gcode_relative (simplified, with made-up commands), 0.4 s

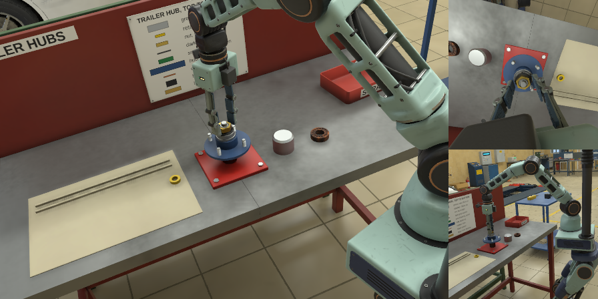R 560 102 991, 1 0 -100, -21 98 0, 48. Base. Camera -215 567 1619, 68 -39 -62, -59 -80 -13

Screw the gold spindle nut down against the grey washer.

G91 G1 X0.1 Y-0.6 Z0.6 A-0.5 B0.0 C45.2 S48.1
